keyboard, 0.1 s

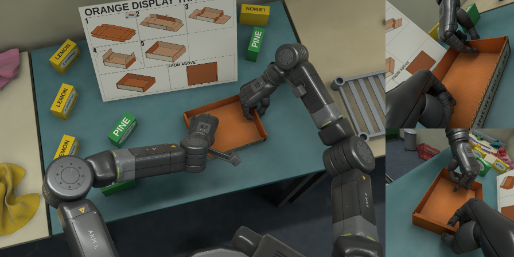R 188 1137 489, 9 96 -27, -96 1 -27, 0, tips 17 35 124, 17 52 122, 7 45 62, -10 44 55, -22 42 51. L 55 1145 431, 3 99 11, -25 11 -96, 0, tips 21 -44 81, 17 -47 124, 6 -43 74, -10 -40 66, -22 -39 60. Base. Camera 1939, 1 93 37, 100 -1 0

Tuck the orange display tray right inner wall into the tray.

R> r4 w1 thumb 0 3 -2 index 0 -3 -1 L> index 1 1 0
